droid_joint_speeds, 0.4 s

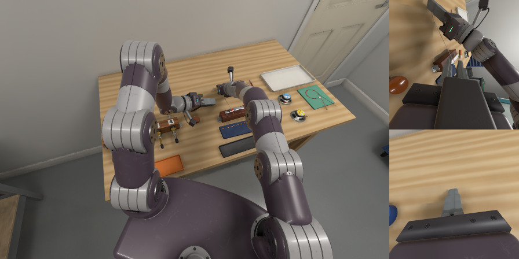R joints -19 83 -8 51 -110 -14 -81, 728 100 878, 62 46 -64, 60 -80 0, 0. L joints 12 35 24 109 -65 -63 73, 527 104 966, 62 -69 -37, -13 -56 82, 15. Torso joints 703. Camera 10 22 1564, 50 16 -85, 30 -95 0

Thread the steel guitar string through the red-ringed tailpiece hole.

[-0.01, 0.14, -0.11, -0.14, -0.40, -0.04, 0.42, 1.00, 0.00, 0.00, 0.00, 0.00, 0.00, 0.00, 0.00, 0.84, 0.000]
